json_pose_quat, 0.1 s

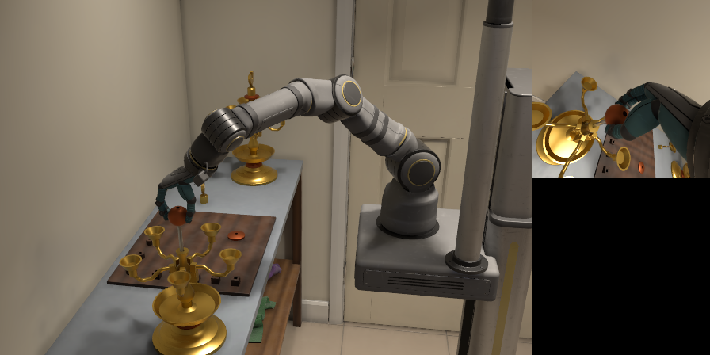R 520 330 296, 0 -1 -100, 97 -23 0, 32, tips 13 17 104, 20 61 105, 6 62 105. Base. Camera 146 1336 857, 17 -89 -42, -98 -18 -2
{"arm": {"position": [0.520, 0.330, 0.296], "rotation": [0.004, 0.784, 0.621, -0.003], "gripper": 0.032, "thumb": [0.013, 0.017, 0.104], "index": [0.020, 0.061, 0.105], "middle": [0.006, 0.062, 0.105]}, "base": [0.000, 0.000, 0.000]}

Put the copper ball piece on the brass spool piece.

{"arm": {"position": [0.521, 0.330, 0.293], "rotation": [-0.012, 0.784, 0.620, 0.018], "gripper": 0.018, "thumb": [0.012, 0.033, 0.101], "index": [0.020, 0.053, 0.104], "middle": [0.005, 0.054, 0.103]}}
